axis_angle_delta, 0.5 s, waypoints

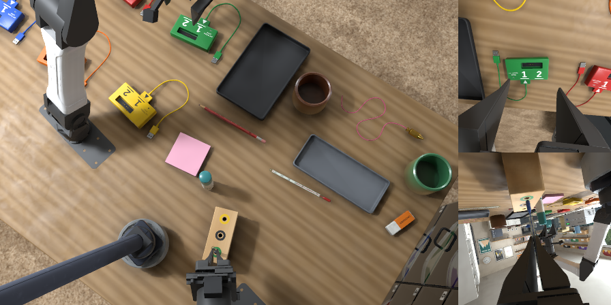R 91 -127 123, 60 66 -45, -73 68 1, 6. L 396 295 111, 1 0 -100, -10 99 0, 75. Camera 107 -165 1002, 16 18 -97, 71 -70 -1

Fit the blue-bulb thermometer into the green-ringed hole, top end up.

right position: -0.1 0.1 -0.3; gripper: 0.4
left position: 0.0 0.0 0.0
